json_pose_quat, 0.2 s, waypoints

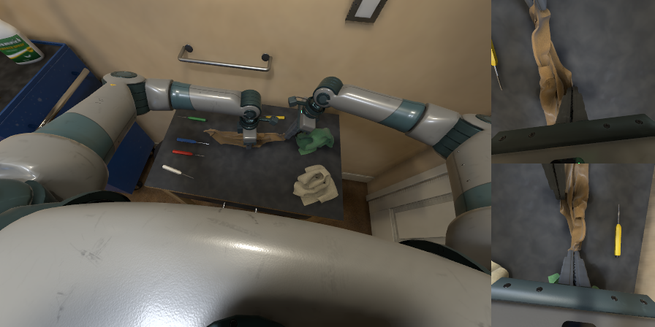R 570 -105 812, 0 26 -97, 100 0 0, 2. L 513 56 775, 1 0 -100, -98 -17 -1, 2. Base. Camera 115 9 1470, 41 6 -91, 15 -99 0
{"right": {"position": [0.570, -0.105, 0.812], "rotation": [0.093, -0.702, -0.700, -0.093], "gripper": 0.002}, "left": {"position": [0.513, 0.056, 0.775], "rotation": [0.001, -0.766, 0.643, -0.004], "gripper": 0.002}, "base": [0.000, 0.000, 0.000]}

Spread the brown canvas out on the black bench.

{"right": {"position": [0.570, -0.105, 0.811], "gripper": 0.003}, "left": {"position": [0.512, 0.056, 0.773], "rotation": [0.000, -0.766, 0.643, -0.002], "gripper": 0.003}}
